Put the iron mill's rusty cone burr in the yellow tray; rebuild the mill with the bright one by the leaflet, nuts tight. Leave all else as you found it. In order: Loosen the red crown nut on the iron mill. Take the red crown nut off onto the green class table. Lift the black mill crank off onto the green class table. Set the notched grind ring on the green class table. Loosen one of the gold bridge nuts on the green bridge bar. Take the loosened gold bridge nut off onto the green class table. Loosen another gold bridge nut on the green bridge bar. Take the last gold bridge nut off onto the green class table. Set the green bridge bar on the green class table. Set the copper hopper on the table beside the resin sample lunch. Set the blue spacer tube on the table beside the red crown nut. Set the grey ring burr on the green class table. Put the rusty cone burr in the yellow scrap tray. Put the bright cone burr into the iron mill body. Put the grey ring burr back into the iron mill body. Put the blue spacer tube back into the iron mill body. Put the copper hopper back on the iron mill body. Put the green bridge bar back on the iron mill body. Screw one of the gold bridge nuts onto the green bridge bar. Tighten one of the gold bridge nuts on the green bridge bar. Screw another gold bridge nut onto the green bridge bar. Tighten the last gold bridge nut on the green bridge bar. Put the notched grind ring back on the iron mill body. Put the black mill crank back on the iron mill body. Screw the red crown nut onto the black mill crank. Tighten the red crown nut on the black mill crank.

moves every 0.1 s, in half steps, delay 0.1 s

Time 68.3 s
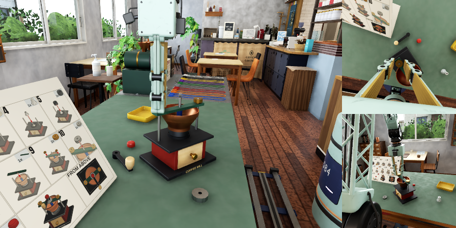C519 R495544398500600500518500598038e571369395

R500500500500582500500
R500500500500582500500
R500500500500580500500
R500500500500580500500
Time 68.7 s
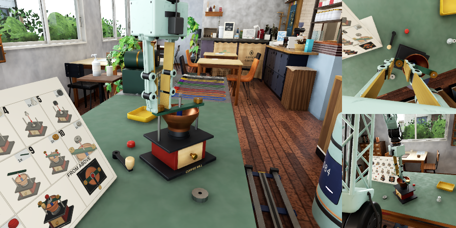C519 R494544398500600500572500570038e571369395

R500500500500582500500
R500500500500582500500
R500500500500582500500
R500500500500582500500
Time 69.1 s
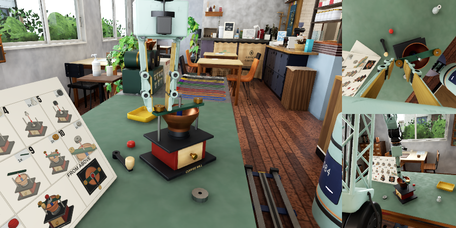C519 R495544398500600500599500514038e570369395

R500500500500582500500
R500500500499582501500
R500500500499582501500
R500500500500580500500
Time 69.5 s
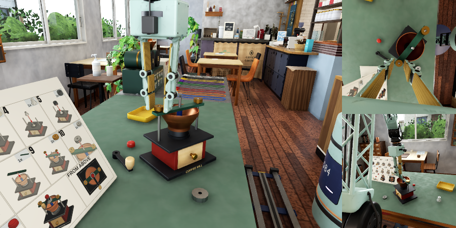C519 R495544398500600500589500454038e570369395

R499500499500582500500
R500500500500570500500
R500500500500538500500
R500500500
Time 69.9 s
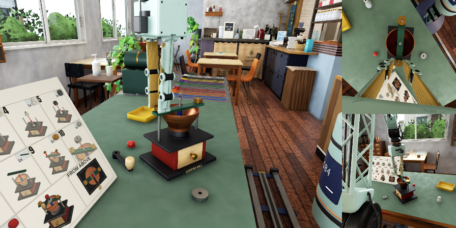C519 R495544398500600500552500414038e570369395

hold
R500500500500498500462
hold
R500500500
